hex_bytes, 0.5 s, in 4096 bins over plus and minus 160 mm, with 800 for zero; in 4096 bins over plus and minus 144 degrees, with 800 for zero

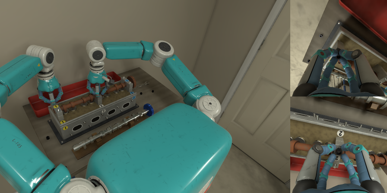R -153 564 672, 1 100 1, -99 1 -13, 21, tips 0 -18 124, 17 0 123, 0 17 124, -18 0 124. L -333 565 592, 0 100 0, -48 -1 88, 9, tips 0 11 123, 11 0 122, 0 -11 123, -11 0 123. Base. Camera 732, 8 64 76, 99 -12 0

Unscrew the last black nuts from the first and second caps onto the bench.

8058047FE800807B04D478008008008008008008008008008008008008008007F88037FF4E5FFF800800800800800800800800800800800800800800800
